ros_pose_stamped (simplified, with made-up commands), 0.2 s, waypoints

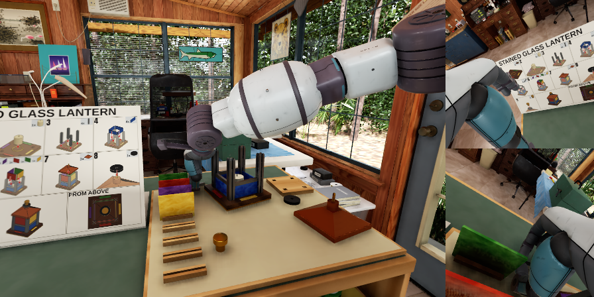R 918 -289 10, 9 -4 -99, 90 -42 10, 0, tips 24 43 133, 27 70 136, 9 54 93. L 740 171 348, 0 0 -100, -100 0 0, 119, tips 22 14 152, 30 -130 154, 6 -130 154. Base. Camera 319 20 311, 79 -55 -26, -57 -82 0
right_pose: {position: {x: 0.9182, y: -0.2887, z: 0.0100}, orientation: {x: 0.842, y: 0.538, z: 0.026, w: 0.043}}
right_gripper: {position: 0.0000}
right_thumb: {thumb_x: 0.0238, thumb_y: 0.0432, thumb_z: 0.1331}
right_index: {index_x: 0.0271, index_y: 0.0698, index_z: 0.1356}
right_middle: {middle_x: 0.0087, middle_y: 0.0545, middle_z: 0.0926}
left_pose: {position: {x: 0.7395, y: 0.1709, z: 0.3479}, orientation: {x: 0.707, y: -0.707, z: 0.000, w: 0.000}}
left_gripper: {position: 0.1190}
left_thumb: {thumb_x: 0.0215, thumb_y: 0.0136, thumb_z: 0.1519}
left_index: {index_x: 0.0299, index_y: -0.1296, index_z: 0.1536}
left_middle: {middle_x: 0.0058, middle_y: -0.1301, middle_z: 0.1545}
base: {forward: 0.0000, left: 0.0000, turn_left: 0.000}

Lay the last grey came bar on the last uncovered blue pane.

right_pose: {position: {x: 0.9184, y: -0.2888, z: 0.0097}, orientation: {x: 0.842, y: 0.538, z: 0.026, w: 0.044}}
right_thumb: {thumb_x: 0.0248, thumb_y: 0.0432, thumb_z: 0.1331}
right_index: {index_x: 0.0271, index_y: 0.0688, index_z: 0.1356}
right_middle: {middle_x: 0.0087, middle_y: 0.0545, middle_z: 0.0927}
left_pose: {position: {x: 0.7387, y: 0.1704, z: 0.3478}, orientation: {x: 0.707, y: -0.707, z: 0.000, w: 0.000}}
